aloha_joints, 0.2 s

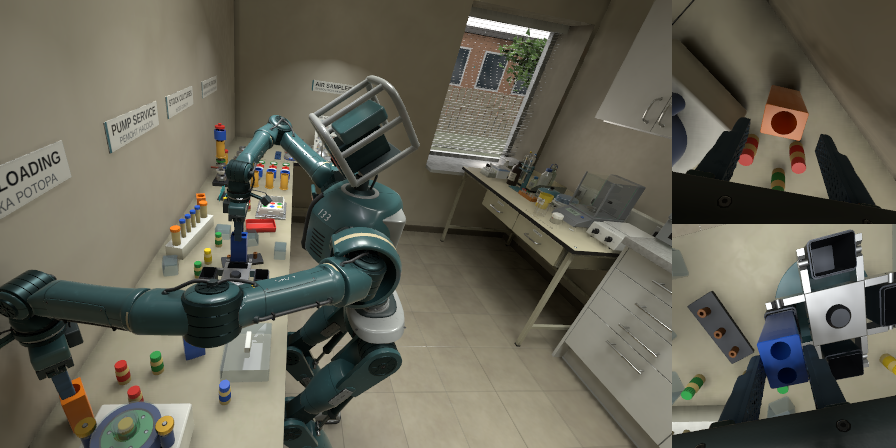R joints 122 39 -112 122 -69 77 75, 358 -131 208, 0 0 -100, -2 100 0, 37. L joints 98 34 -109 50 -75 83 -128, 611 328 146, 0 -1 -100, 62 -79 1, 64. Torso joints 355. Base. Camera 218 766 762, -16 -87 -48, -98 10 14
[1.713, 0.588, -1.899, 0.870, -1.308, 1.457, -2.229, 0.58, 2.135, 0.687, -1.963, 2.135, -1.211, 1.339, 1.302, 0.33, 0.355, 0.000, 0.000, 0.000]

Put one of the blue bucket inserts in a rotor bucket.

[1.713, 0.588, -1.899, 0.870, -1.309, 1.456, -2.229, 0.58, 2.095, 0.679, -1.999, 2.150, -1.270, 1.292, 1.323, 0.29, 0.355, 0.000, 0.000, 0.000]
